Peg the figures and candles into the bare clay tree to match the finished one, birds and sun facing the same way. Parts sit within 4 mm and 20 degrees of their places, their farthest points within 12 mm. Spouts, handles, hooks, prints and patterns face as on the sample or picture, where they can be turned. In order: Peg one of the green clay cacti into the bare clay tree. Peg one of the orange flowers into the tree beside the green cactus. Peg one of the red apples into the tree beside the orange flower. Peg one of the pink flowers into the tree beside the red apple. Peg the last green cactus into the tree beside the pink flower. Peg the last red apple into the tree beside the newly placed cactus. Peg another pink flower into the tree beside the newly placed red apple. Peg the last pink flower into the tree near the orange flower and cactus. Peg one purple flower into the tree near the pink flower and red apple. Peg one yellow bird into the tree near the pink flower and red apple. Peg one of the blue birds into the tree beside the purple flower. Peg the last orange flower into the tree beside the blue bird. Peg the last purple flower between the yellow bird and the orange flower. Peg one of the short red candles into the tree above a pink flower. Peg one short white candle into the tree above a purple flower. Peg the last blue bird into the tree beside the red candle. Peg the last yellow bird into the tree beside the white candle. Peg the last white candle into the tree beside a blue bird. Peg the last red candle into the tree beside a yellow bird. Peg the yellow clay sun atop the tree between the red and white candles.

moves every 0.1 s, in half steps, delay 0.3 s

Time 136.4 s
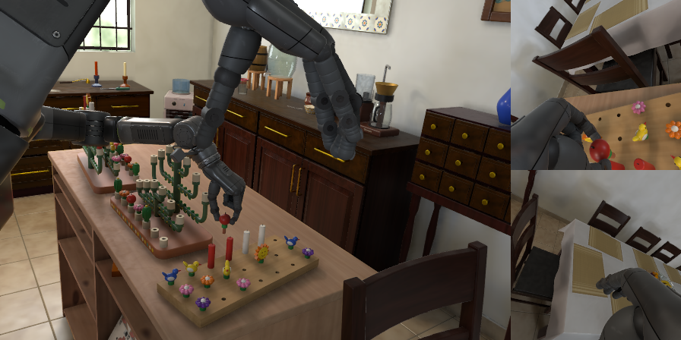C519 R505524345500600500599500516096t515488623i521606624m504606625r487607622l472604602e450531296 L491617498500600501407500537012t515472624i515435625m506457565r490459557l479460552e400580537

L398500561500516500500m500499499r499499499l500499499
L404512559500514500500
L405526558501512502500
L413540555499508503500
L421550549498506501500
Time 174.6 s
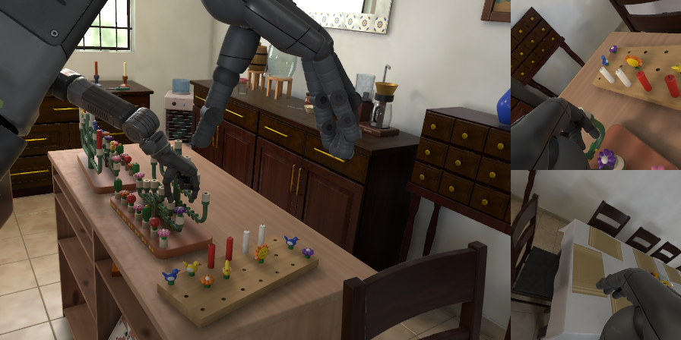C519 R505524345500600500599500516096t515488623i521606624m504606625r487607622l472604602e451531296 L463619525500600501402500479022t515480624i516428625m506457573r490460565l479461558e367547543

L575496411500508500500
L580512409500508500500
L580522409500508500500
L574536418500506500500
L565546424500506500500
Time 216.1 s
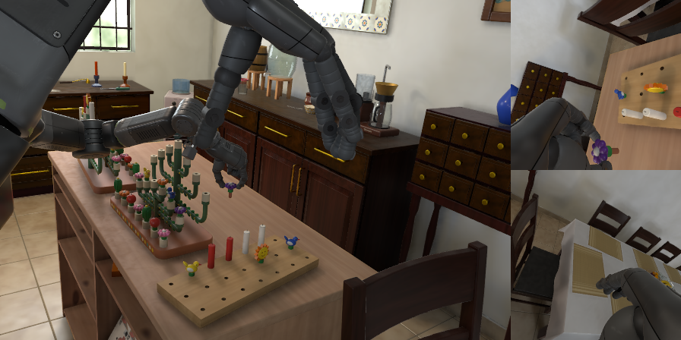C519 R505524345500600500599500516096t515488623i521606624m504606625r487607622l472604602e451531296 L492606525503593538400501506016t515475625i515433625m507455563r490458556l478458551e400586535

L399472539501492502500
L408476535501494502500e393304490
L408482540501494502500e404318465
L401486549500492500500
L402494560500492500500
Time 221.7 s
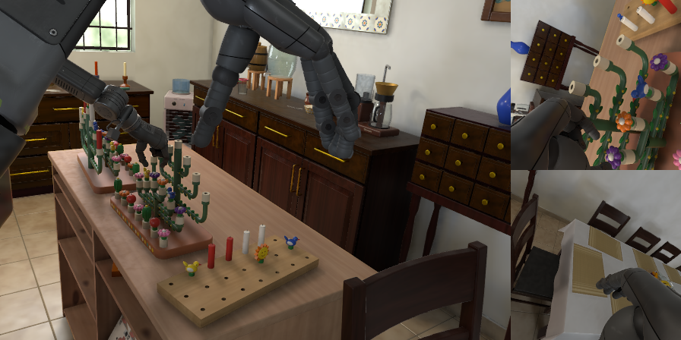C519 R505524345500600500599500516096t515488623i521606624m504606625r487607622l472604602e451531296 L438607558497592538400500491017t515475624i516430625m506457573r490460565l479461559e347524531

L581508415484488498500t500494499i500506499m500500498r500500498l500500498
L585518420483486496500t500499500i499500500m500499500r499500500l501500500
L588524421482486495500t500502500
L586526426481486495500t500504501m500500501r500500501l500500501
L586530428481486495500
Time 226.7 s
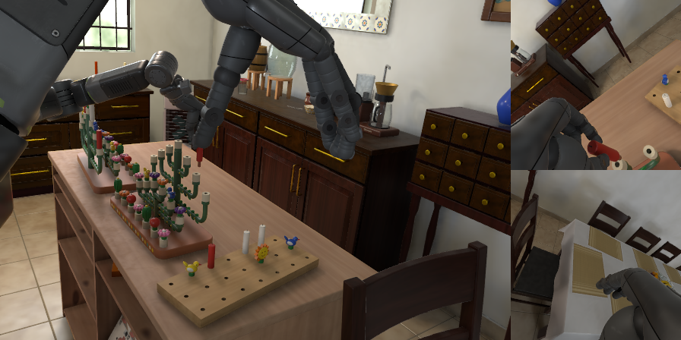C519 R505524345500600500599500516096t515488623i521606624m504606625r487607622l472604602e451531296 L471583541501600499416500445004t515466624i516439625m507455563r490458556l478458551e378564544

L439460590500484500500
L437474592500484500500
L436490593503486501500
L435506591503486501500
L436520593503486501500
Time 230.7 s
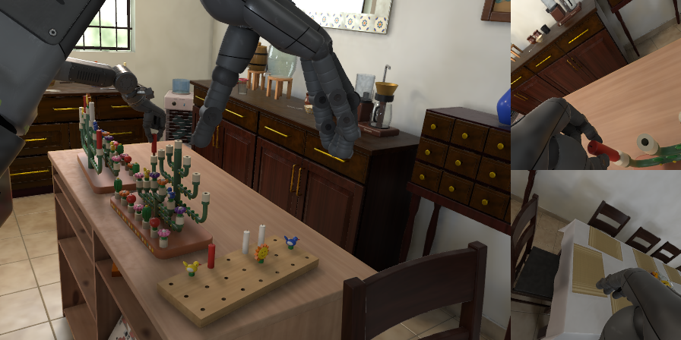C519 R505524345500600500599500516096t515488623i521606624m504606625r487607622l472604602e450531296 L429602603500600500435500424004t515466624i516439625m507455563r490457556l478458551e351540538

hold
L499498498t501485495i502514495
L499502498i502515495
L501506497t501484495
L501510497
L501514497t502485495
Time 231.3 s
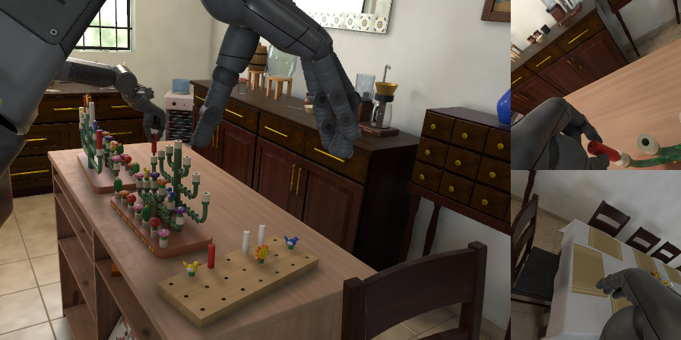C519 R505524345500600500599500516096t515488623i521606624m504606625r487607622l472604602e450531296 L428602603501600500435500424004t515466624i516439625m507455563r490457556l478458551e351540538

L501516497
L502518499
L502520499
L502520499
L501518497
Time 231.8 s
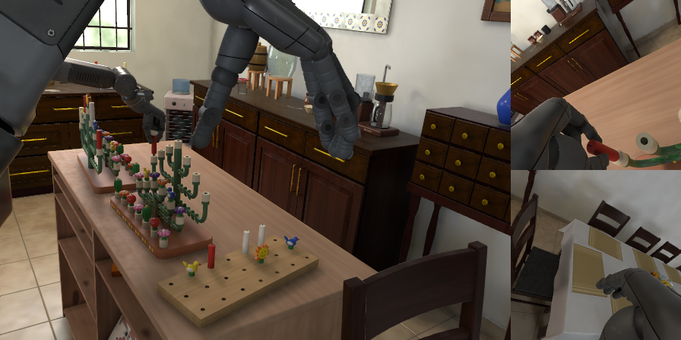C519 R505524345500600500599500516096t515488623i521606624m504606625r487607622l472604602e450531296 L428604603501600501436501424003t515465624i515439626m507455563r490457556l478458551e351540538

L499516498
L499514498
L503500501500500500500
L502500499
hold
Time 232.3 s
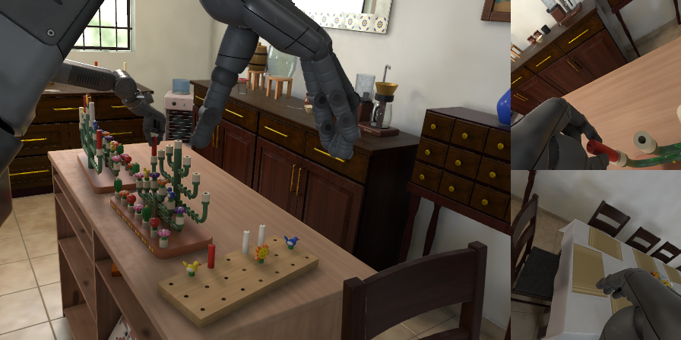C519 R505524345500600500599500516096t515488623i521606624m504606625r487607622l472604602e450531296 L429606603501600501435501424003t515465624i515439625m507455563r490457556l478458551e352541538

L500502500499500503500
hold
hold
L501500497t501486495
Lt500493498i501507498
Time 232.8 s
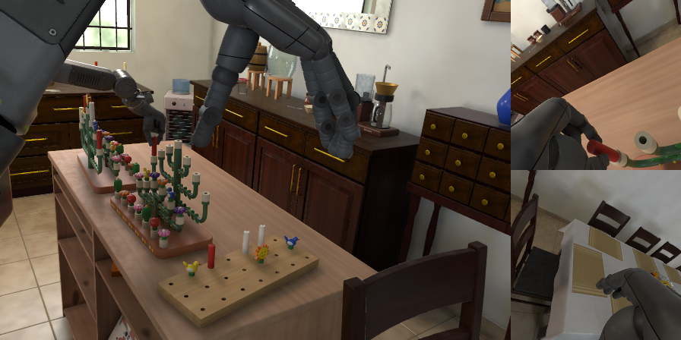C519 R505524345500600500599500516096t515488623i521606624m504606625r487607622l472604602e450531296 L429605604501600500435501424003t515465624i515439626m507455563r490457556l478458551e352541538

L501498497t500501500i500499500
hold
Lt500501500i500498500
Lt500502500i500498500
L499494498t500503500i499497500
L499480498t500506500i499496500m500501504r500502503l500501501
L501462497r500502506l501502505
L506446493t500503500i500499500m500502505r500502506l500502504
L510438489t500502500m500500506r500500503l501501506
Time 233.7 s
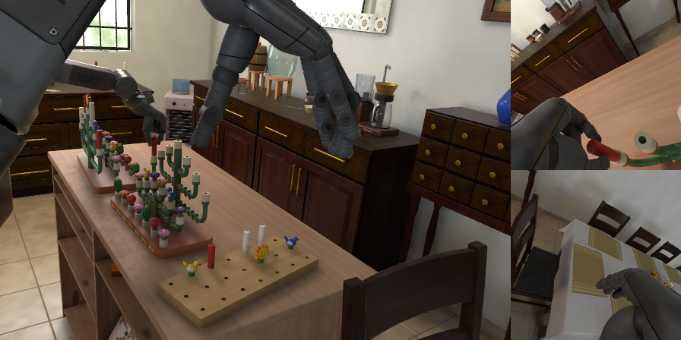C519 R505524345500600500599500516096t515488623i521606624m504606625r487607622l472604602e450531296 L429605603500600500435500424008t515468624i515436626m507455563r490457556l478458551e352541538

L525432478i501500500r500500502
L542430467500502500500m500499504r500500502l501500504
L561434450500506500500l500500502
L575442437500510500500m500500502r500500502
L584462427498512501500i499500500r500500502
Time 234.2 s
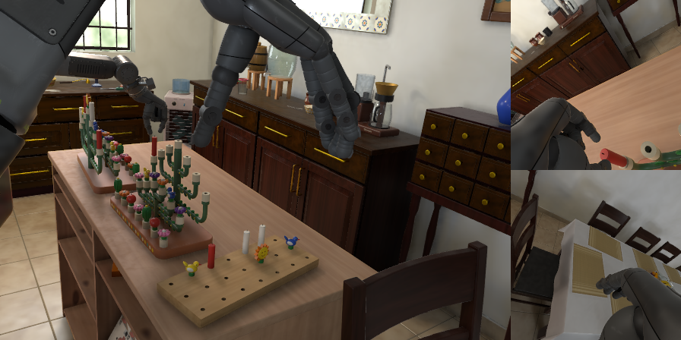C519 R505524345500600500599500516096t515488623i521606624m504606625r487607622l472604602e450531296 L430593602500600500435501424014t515474624i515433626m507457571r490460562l479460557e351539538

L589482423498512501500r500500502
L590502420500514500500
L589514418500516500500
L586524417500516500500
L588530416500518500500
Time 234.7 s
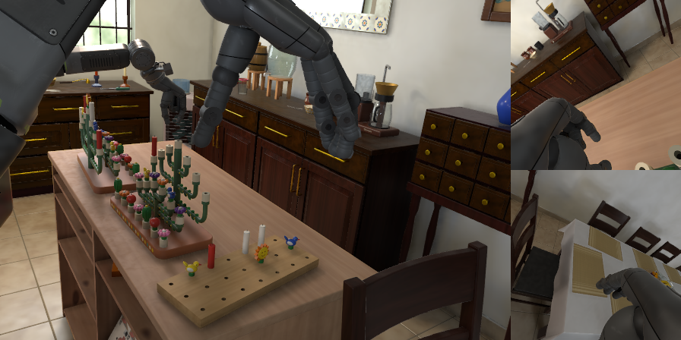C519 R505524345500600500599500516096t515488623i521606624m504606625r487607622l472604602e450531296 L448582587500600500430500429015t515474624i515432626m507457573r490460565l479461559e359544541

L584534418502518499500
L583538420500518500500
L581544421500518500500
L580550424500518500500
L578556427500518500500
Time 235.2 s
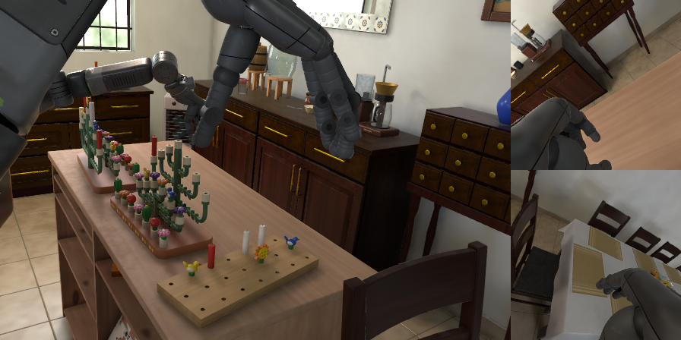C519 R505524345500600500599500516096t515488623i521606624m504606625r487607622l472604602e450531296 L470588567500600500421500439015t515474624i515432626m507457573r490460566l479460559e374559544

L578560429500518500500e568544481
L575560431499516498500
L574562429501516497500
L574564429501514497500
L575564431500512500500
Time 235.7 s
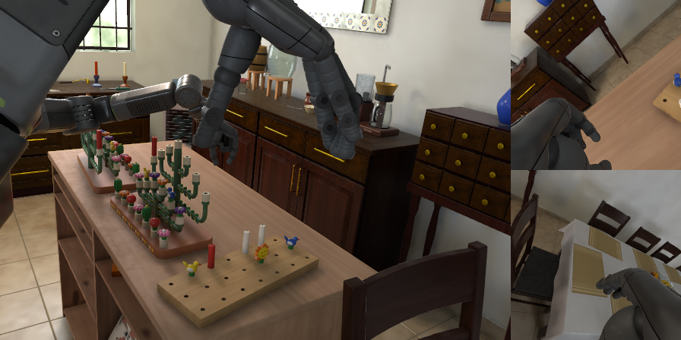C519 R505524345500600500599500516096t515488623i521606624m504606625r487607622l472604602e450531296 L489601549499600500412499452015t515474624i515432626m507457573r490460566l479460559e392573541

L572564434500508500500
L567562438500506500500
L556558448
L543550458
L528538473501500497500
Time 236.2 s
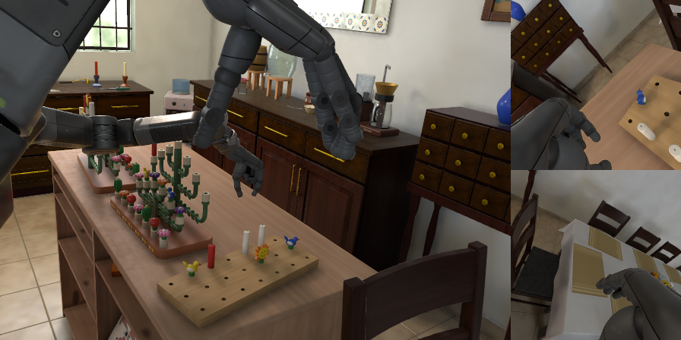C519 R505524345500600500599500516096t515488623i521606624m504606625r487607622l472604602e450531296 L508617533499600500408499462015t515474624i515432626m507457573r490460566l479460559e409584532

L516530482
L506514493
hold
L498498501
hold
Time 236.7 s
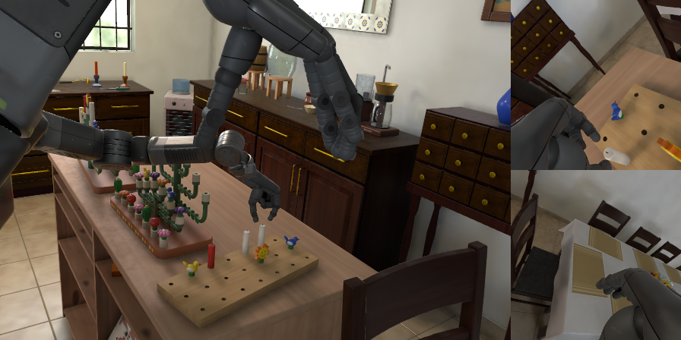C519 R505524345500600500599500516096t515488623i521606624m504606625r487607622l472604602e450531296 L519629523500600500407500463015t515474624i515432626m507457573r490460566l479460559e418590525

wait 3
L496496502
hold
hold
L497498499
hold
hold
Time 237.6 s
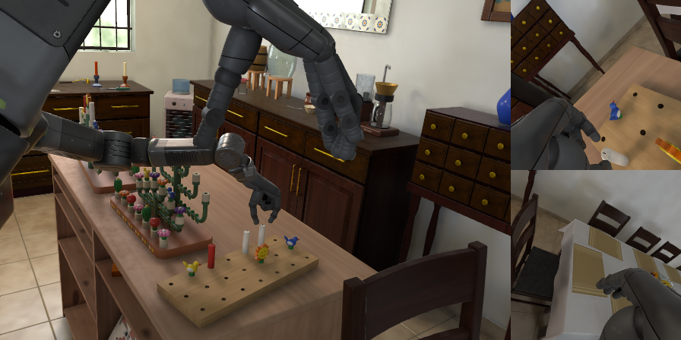C519 R505524345500600500599500516096t515488623i521606624m504606625r487607622l472604602e450531296 L519630523500600500407500463015t515474624i515432626m507457573r490460566l479460559e418590525

L497510499
L496522500501502502500
L495530498
L497528499
L497526499
L498518501t500497500i500505500
L498510501t500495500i501507500
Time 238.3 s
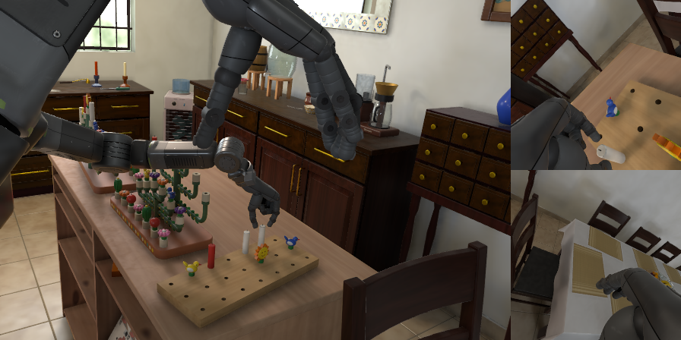C519 R505524345500600500599500516096t515488623i521606624m504606625r487607622l472604602e450531296 L518634523499600500407500464015t515474624i515432626m507457573r490460566l479460559e417591524

Lt500495500i501507500
Lt500495500i501507500
L497498499t500496500i501507500
Lt500499500i500503499
L497496499t501495498i501507497r500500499
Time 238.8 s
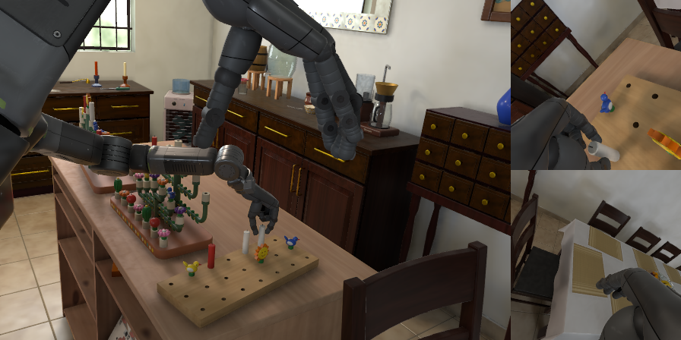C519 R505524345500600500599500516096t515488623i521606624m504606625r487607622l472604602e450531296 L518638523499600500407499464008t515470624i516438626m507457574r490460566l479460559e417593523

L497484499t501490497i501510496m500500497r500500497l500500498
L497468499t501487496i502512496l501500497
L496450502i502511496m500500497r500500497
L492440501m500500497r500500497l501499498
L482422503499500498500m500500497l500500498
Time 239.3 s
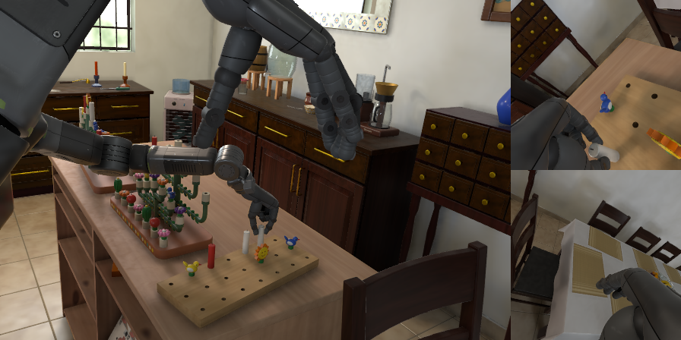C519 R505524345500600500599500516096t515488623i521606624m504606625r487607622l472604602e450531296 L518638523499600500407499464005t515469624i516442625m507456573r490460565l479460559e417593524

L469410505m500500497r500500497l500500498e481466528
L456398508e474456535
L444394511m500500497r500499497l500499498
L434396513500502500500
L426404515
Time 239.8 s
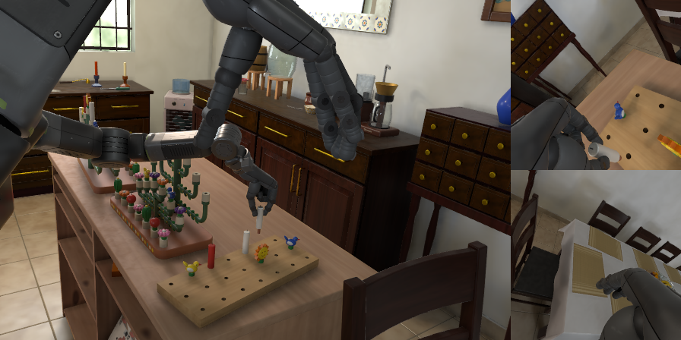C519 R505524345500600500599500516096t515488623i521606624m504606625r487607622l472604602e450531296 L515622524500600500407500464005t515468624i516442625m507456568r490460561l479460555e415588527

L419416515m500500497r500499498l500499498
L414430518498502501500
L415454519
L419478520t502488497m500499499r499499499
L428502516
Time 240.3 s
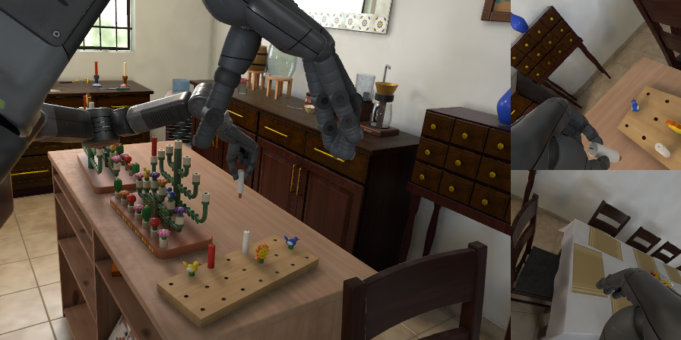C519 R505524345500600500599500516096t515488623i521606624m504606625r487607622l472604602e450531296 L499598527501600501406501465005t515468624i516442625m507456565r490459558l478459552e404577536

L440520513
L460530509
L478530505
L494520501
hold
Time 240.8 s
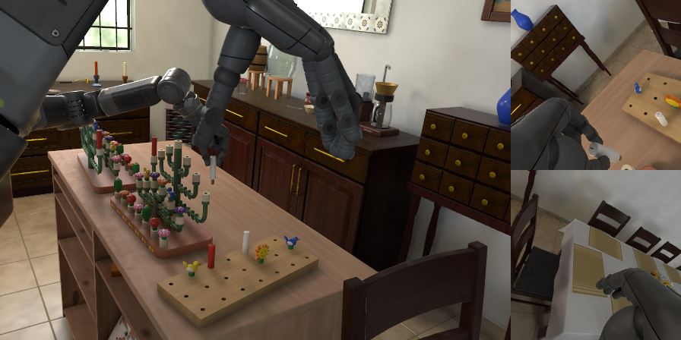C519 R505524345500600500599500516096t515488623i521606624m504606625r487607622l472604602e451531296 L481594531501600500406501466005t515468624i516442625m507455563r490458556l478458551e385569543

hold
hold
L497498499
L497498499501500502500
L497502497
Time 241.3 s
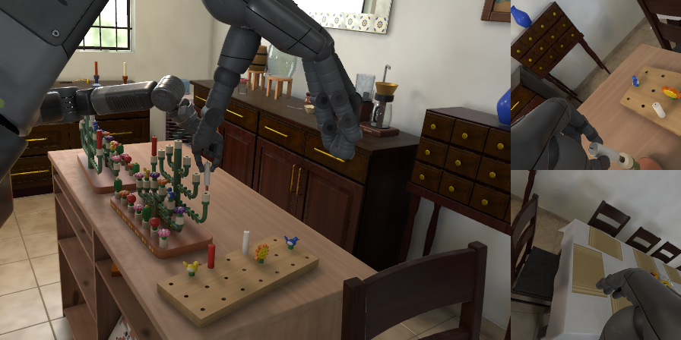C519 R505524345500600500599500516096t515488623i521606624m504606625r487607622l472604602e450531296 L478599532500600500406500466005t515468624i516442625m507455563r490458556l478458551e380567543

L498506496499500503500
L499510498
L500510500
L500510500
L497510499
L497512499
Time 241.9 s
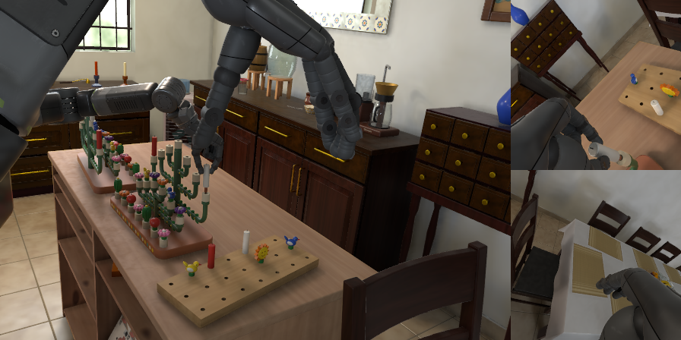C519 R505524345500600500599500516096t515488623i521606624m504606625r487607622l472604602e450531296 L478601532499600499406499466005t515468624i516442625m507455563r490458556l478458551e381567543

L499514498
L499496498
hold
L500494500
hold
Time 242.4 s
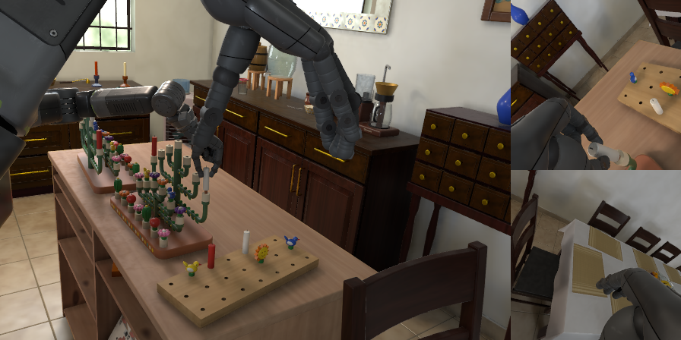C519 R505524345500600500599500516096t515488623i521606624m504606625r487607622l472604602e450531296 L478603532499600499406499466005t515468624i516442625m507455563r490458556l478458551e380567543

hold
hold
Lt502486496i502513496r500499500
L499500498t501485495i502514495
L499504498
L499508498
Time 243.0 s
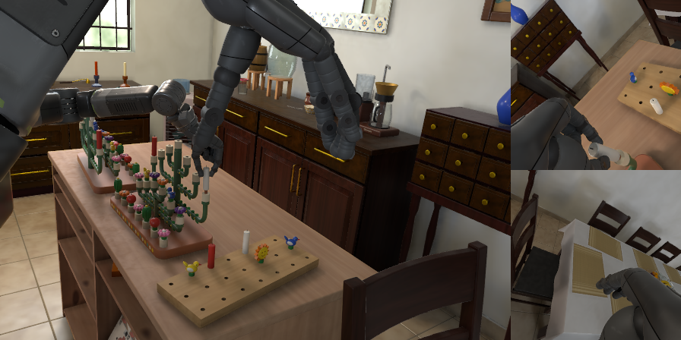C519 R505524345500600500599500516096t515488623i521606624m504606625r487607622l472604602e450531296 L478602532499600499406499466005t515468624i516442625m507455563r490458556l478458551e380567543

L497512499t502485495
L497516499
L498518501
L500518500
L500518500
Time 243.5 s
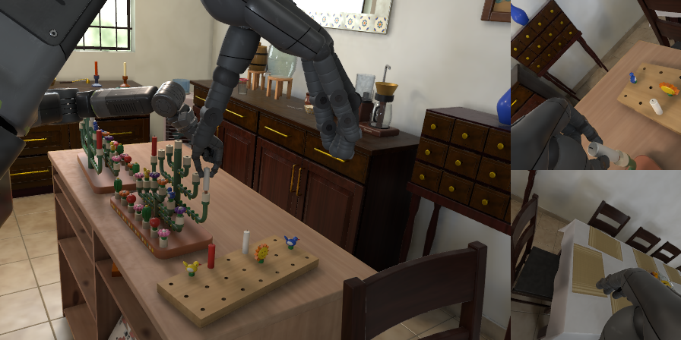C519 R505524345500600500599500516096t515488623i521606624m504606625r487607622l472604602e450531296 L478603532500600499406499466004t515468624i516442625m507455563r490457556l478458551e380567543

L499520498
L497520499
hold
hold
hold
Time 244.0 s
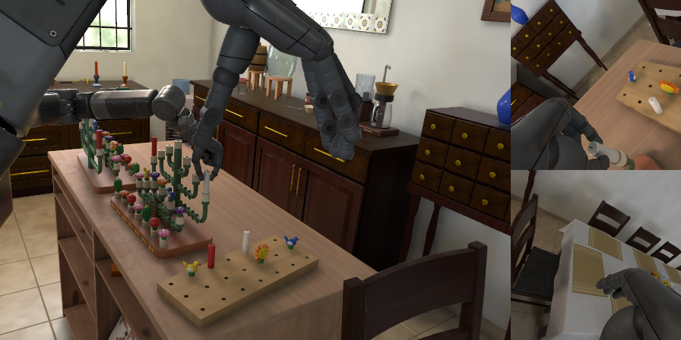C519 R505524345500600500599500516096t515488623i521606624m504606625r487607622l472604602e450531296 L478605532500600499406500466004t515467624i516441625m507455563r490457556l478458551e380568543

L498508501t501493498i501508498
L498504501t500501500i500501500
L497502499i500499500
Lt500501500i500499500
Lt500502500i500498500
L497496499t500503500i500498500
L499482498t500505500i499494499m500501504r500502503l501502502
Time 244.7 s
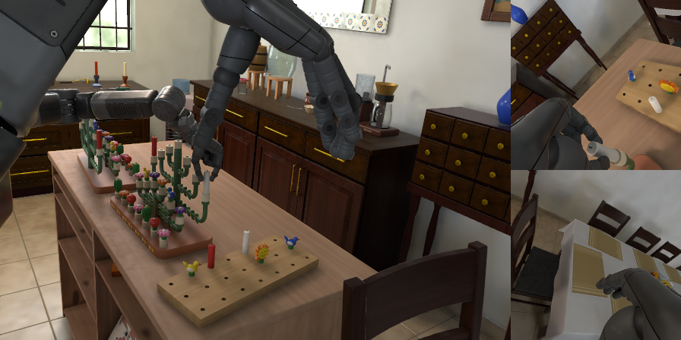C519 R505524345500600500599500516096t515488623i521606624m504606625r487607622l472604602e450531296 L478606532499600499406499466007t515469624i515440626m507455563r490457556l478458551e380568543

L499464498t500503500r500503504l501503503
L504450498m499501508r500502506l500502505
L510444498500498500500t500502500i500497500m499500505
L528442494499494498500t500505500i500495500l500500503
L548448490498490496500m500500502r500500502
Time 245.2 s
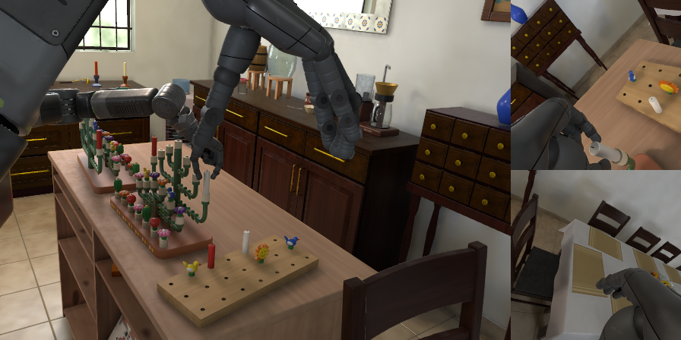C519 R505524345500600500599500516096t515488623i521606624m504606625r487607622l472604602e450531296 L478603532499600499406499466013t515473624i515434625m507456566r490459559l479460553e380568543

L568460486497486497500m500500502r500500502l501500502
L581478485497482497500m500500502r500500502
L592502482494476496500m500500502r500500502l501500502
L599524483494472496500m500500502r500500502
L599544483493468494500m500500502l500500501
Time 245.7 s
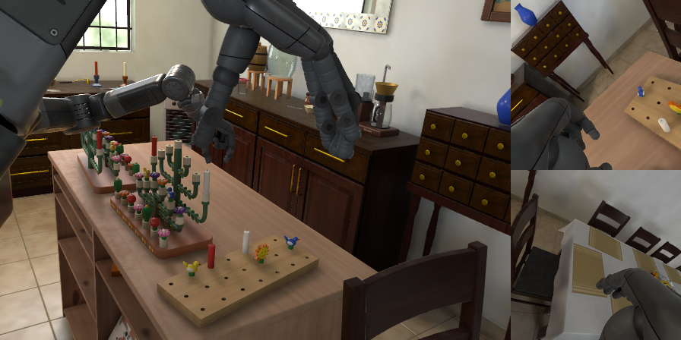C519 R505524345500600500599500516096t515488623i521606624m504606625r487607622l472604602e450531296 L487591531501600498408500460020t515478624i515428625m506457571r490460564l478461557e394573541

L598556484493466494500
L591568485494466492500
L588578486494466492500
L578588490494466492500e555528446
L573592492494468492500e551524446
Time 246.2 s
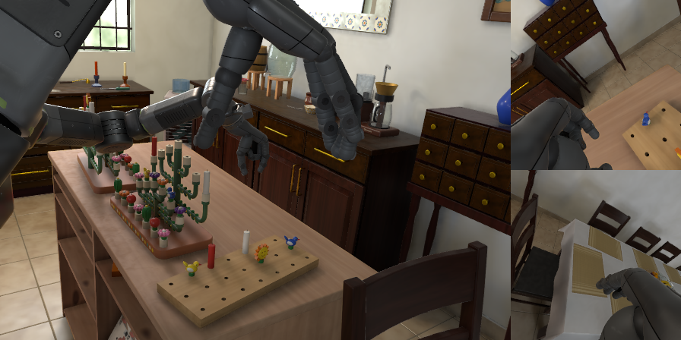C519 R505524345500600500599500516096t515488623i521606624m504606625r487607622l472604602e450531296 L511597526505600492420499440021t515478624i515428625m506457574r490460566l479461560e417580530

L566594496496472491500
L559592494497476493500
L544584496498482494500
L532572497499486494500
L518556501500490496500
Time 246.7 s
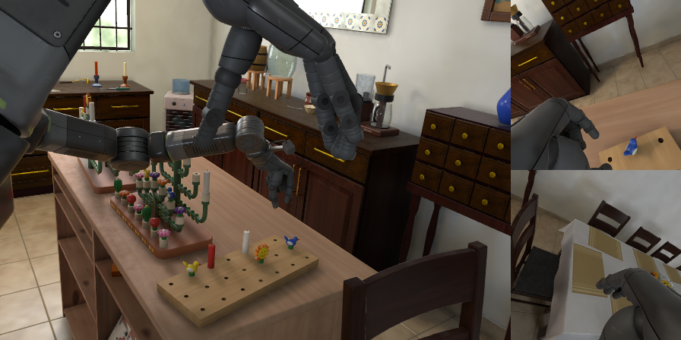C519 R505524345500600500599500516096t515488623i521606624m504606625r487607622l472604602e450531296 L531618524513599489439499421021t515478624i515428625m506457574r490460566l478461560e432586516

L507538501
L501518502
L498508501
hold
hold
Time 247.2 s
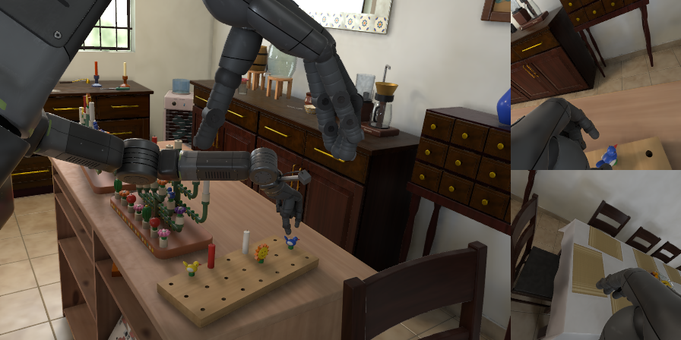C519 R505524345500600500599500516096t515488623i521606624m504606625r487607622l472604602e450531296 L539635523517598490448500415021t515478624i515428625m506457574r490460566l478461560e438590506

hold
L498510501
L498524501
L498534501
L498534501500498500500
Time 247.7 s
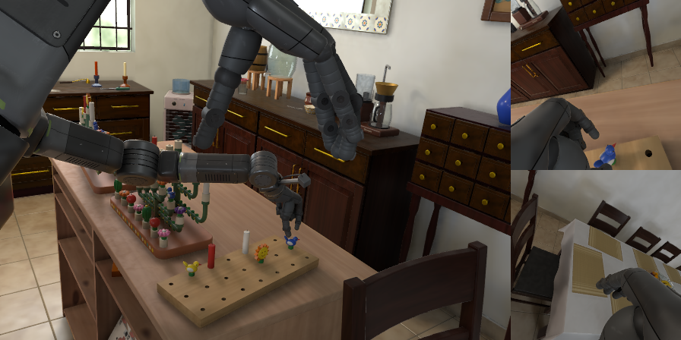C519 R505524345500600500599500516096t515488623i521606624m504606625r487607622l472604602e450531296 L539636523517598490448500415021t515478624i515428625m506457574r490460566l478461560e438590506

L497526499
L497518499t500498500i500502500
L498508501499500498500t500496500i500504500
L498504501
Lt500497500i500504500
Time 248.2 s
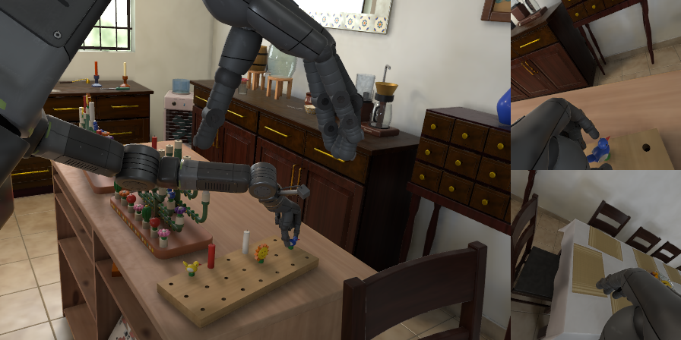C519 R505524345500600500599500516096t515488623i521606624m504606625r487607622l472604602e450531296 L539644523517598490449500414021t515478624i515428625m506457574r490460566l478461560e438592503

Lt500497500i500504500
Li500504500
Lt500497500i500504500
Lt500497500i500504500
L498496501t500497500i500504500
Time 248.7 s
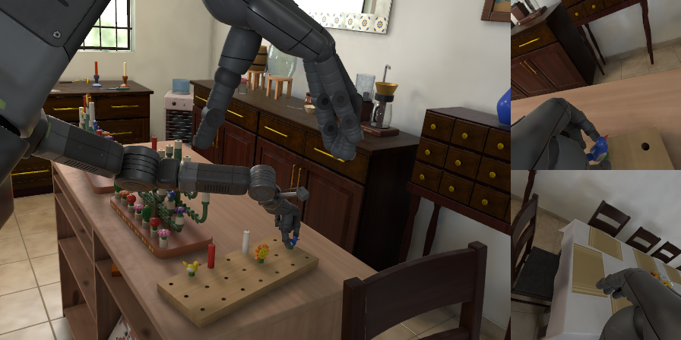C519 R505524345500600500599500516096t515488623i521606624m504606625r487607622l472604602e450531296 L539645523517598490449500414014t515473624i515433625m506457574r490460566l478461560e438593503

L498484501t500497500i500505500
L496468502t500501500i500501500
L493456503t501496499i501504499m500500499r500500499
L487452506t501492498i501508497m500500497r500500497l501500497
L474450516t501489497i501510497
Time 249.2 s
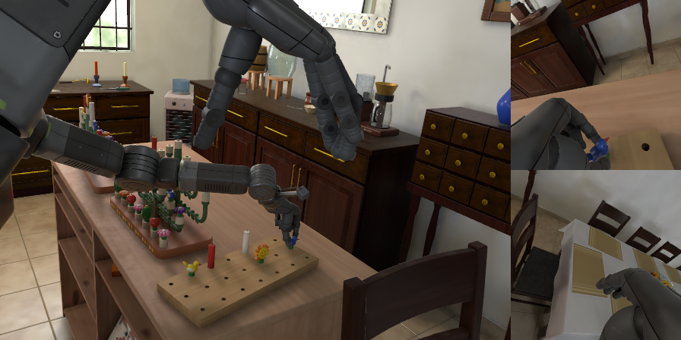C519 R505524345500600500599500516096t515488623i521606624m504606625r487607622l472604602e450531296 L539643523517598490449500414008t515470624i515438626m506457574r490460566l478461560e438592503

L459446526500502500500i501509497m500500497r500500497e465490550
L442442538500504500500t501489497i501509497m500500497r500500497l501499497
L430438545500508500500m500500497
L422434551500510500500m500500497r500500497
L417430555498512501500m500500497r500500497l500500498
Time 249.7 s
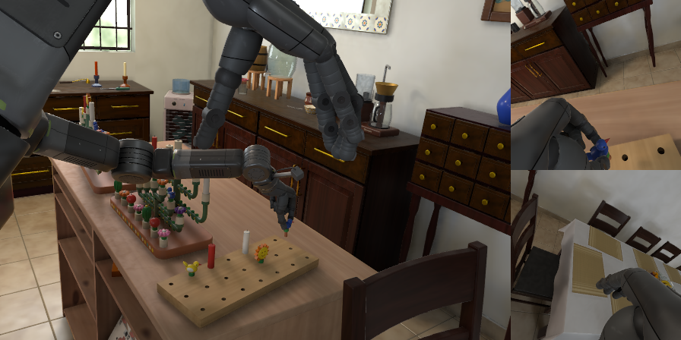C519 R505524345500600500599500516096t515488623i521606624m504606625r487607622l472604602e450531296 L534632527517598490448500415007t515469624i516439625m506456571r490460563l479461557e434591510

L416430554498514501500
L416432554498516501500m500500497r500499497l500500498
L416434554500518500500
L417434555501518502500m500500497l500499499
L415434556501518502500
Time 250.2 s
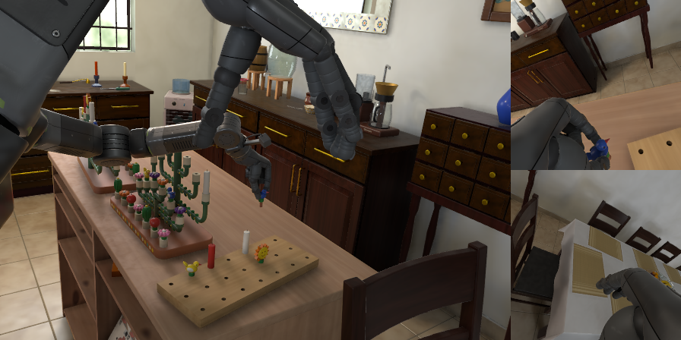C519 R505524345500600500599500516096t515488623i521606624m504606625r487607622l472604602e450531296 L515616539517598488440500420007t515469624i516439625m506456567r490460559l479460553e416587527

L417434555498518501500t502489497m500499498r500499499l500499499
L413438557498520501500
L413442557500520500500e411436530
L410448559500520500500r499499499l500499499
L408454559500518500500
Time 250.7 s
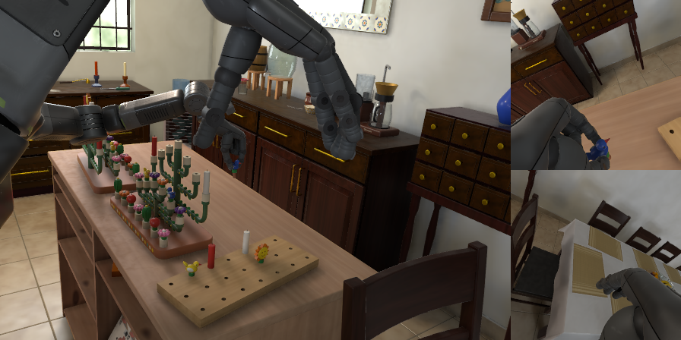C519 R505524345500600500599500516096t515488623i521606624m504606625r487607622l472604602e450531296 L494600553514598486429500430007t515469624i516439625m507456563r490458557l478459551e396578539

L406456560500518500500
L406458560500518500500
L409462561498516501500
L408468559498514501500
L406478560500514500500
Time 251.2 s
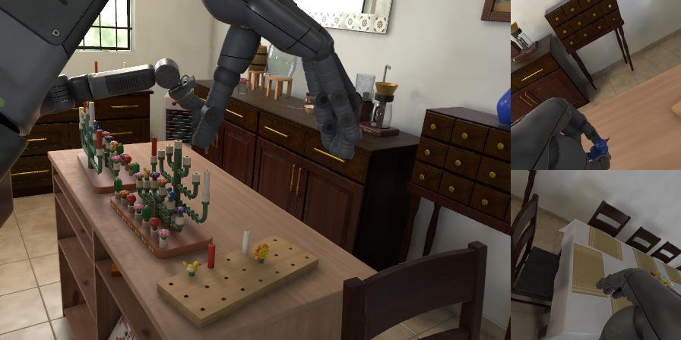C519 R505524345500600500599500516096t515488623i521606624m504606625r487607622l472604602e451531296 L472589568511598484418500442007t515469624i516439625m507455563r490457556l478458550e374560544

L405490563500512500500
L410510559500510500500
L422530551
L440542539500504500500
L457546527
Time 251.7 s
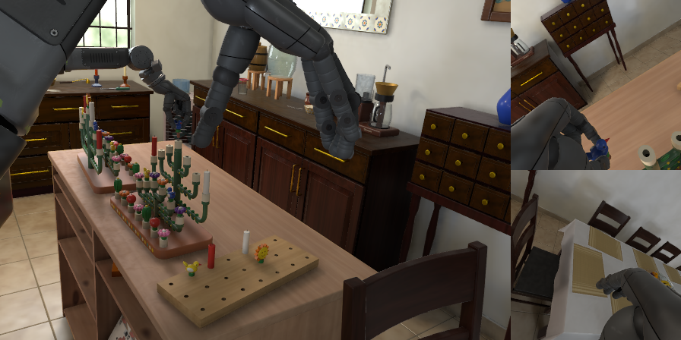C519 R505524345500600500599500516096t515488623i521606624m504606625r487607622l472604602e450531296 L449584583510598483412500452007t515469624i516439625m507455563r490457556l478458550e358540540

L475542513
L487534506
L496518500
hold
hold
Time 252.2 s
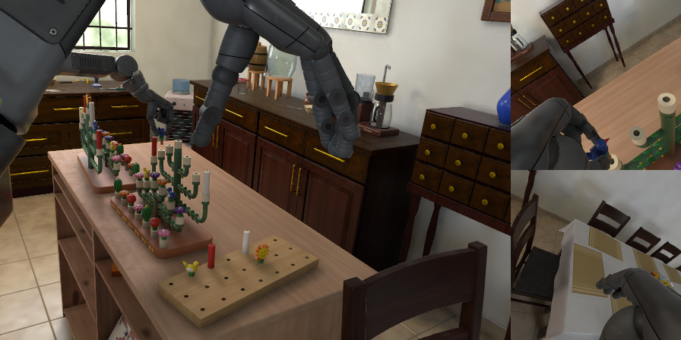C519 R505524345500600500599500516096t515488623i521606624m504606625r487607622l472604602e450531296 L437594592510598482411500454007t515469624i516439625m507455563r490457556l478458550e353540539

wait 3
L505498496
hold
hold
L501498497
hold
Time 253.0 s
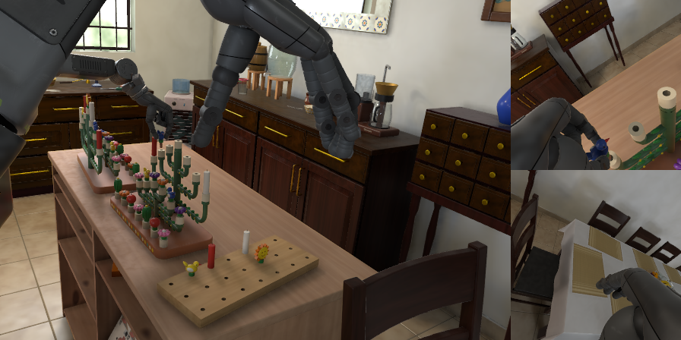C519 R505524345500600500599500516096t515488623i521606624m504606625r487607622l472604602e450531296 L437596591509598483411500454007t515469624i516439625m507455563r490457556l478458550e353540539

hold
L502500499501500502500
L502502499502500506500
L504506498503500507500
L502508499
L502510499
L500510500
L501508497
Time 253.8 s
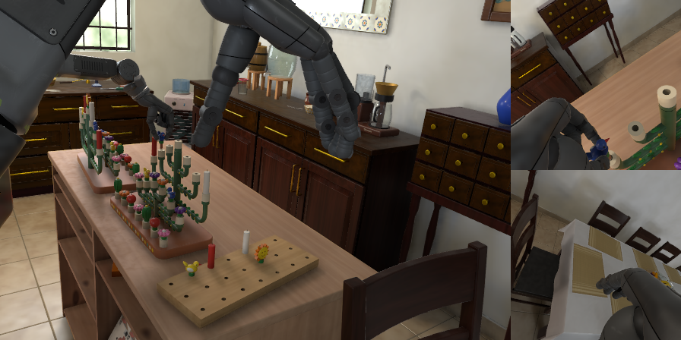C519 R505524345500600500599500516096t515488623i521606624m504606625r487607622l472604602e450531296 L437597592506598484411498454007t515469624i516439625m507455563r490457556l478458550e354541539

L501508497
L501510497
L501510497
L501508497
L501508497
